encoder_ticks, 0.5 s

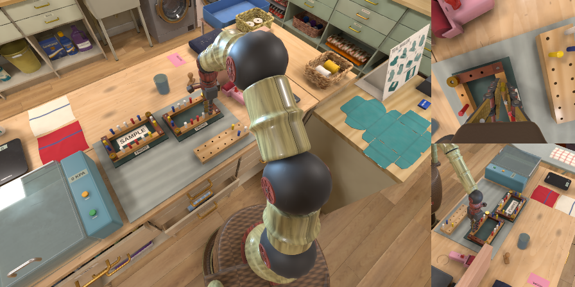R joints -5 26 29 76 0 48 87, 673 62 74, 1 0 -100, -99 -15 -1, 10. Torso joints 246. Camera 37 177 842, 50 -11 -86, -22 -97 0
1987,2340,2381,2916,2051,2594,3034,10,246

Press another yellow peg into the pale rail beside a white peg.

1986,2340,2383,2919,2047,2594,3037,26,246
